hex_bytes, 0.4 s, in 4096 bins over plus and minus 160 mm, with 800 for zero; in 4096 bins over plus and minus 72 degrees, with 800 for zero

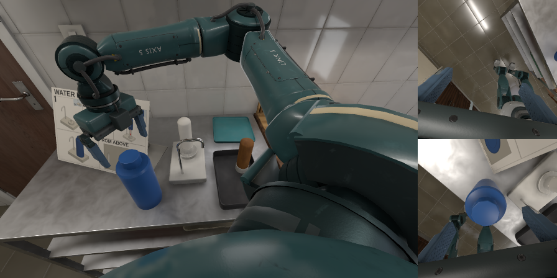R -210 301 296, 0 100 1, 48 -1 88, 110. L -530 37 -113, 0 100 0, 67 0 74, 110. Base. Head -48 43. Camera 557, 0 68 73, 100 0 0

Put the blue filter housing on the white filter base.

8067D282A800800800000800800800800800800000800800800800800
